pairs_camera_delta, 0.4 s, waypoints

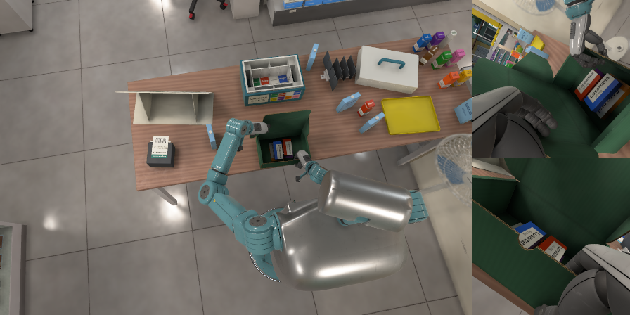R 301 22 1546, -19 23 95, -14 -97 21, 2, tips 15 33 124, 20 46 124, 5 53 123. L 96 -123 1420, -6 0 100, -98 18 -6, 48, tips 14 -15 124, 21 -78 125, 5 -78 125. Base. Camera 2278, 0 -30 -96

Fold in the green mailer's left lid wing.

R: position x=+2 y=+6 z=+9 rotation rx=-0.9 ry=+0.2 rz=+0.1 grip=-2 thumb thumb_x=+1 thumb_y=+11 thumb_z=-3 index index_x=+0 index_y=-4 index_z=-1 middle middle_x=+0 middle_y=+0 middle_z=+2 | L: position x=+27 y=+17 z=-4 rotation rx=+0.1 ry=-2.6 rz=-9.3 grip=-1 thumb thumb_x=+4 thumb_y=-2 thumb_z=+1 index index_x=+0 index_y=+0 index_z=+0 middle middle_x=+0 middle_y=-1 middle_z=+0 | base forward=+0 left=+0 turn_left=+0.0
